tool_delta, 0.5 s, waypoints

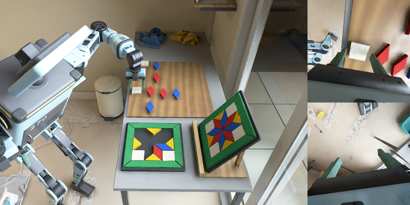R -477 737 461, 0 100 0, 67 0 75, 110. L -103 941 1194, 0 100 1, 100 0 -1, 70. Base. Camera 988, 0 67 74, 100 0 0

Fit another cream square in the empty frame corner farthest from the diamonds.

R500501500500500499500 L499500515499500501500 B500500500
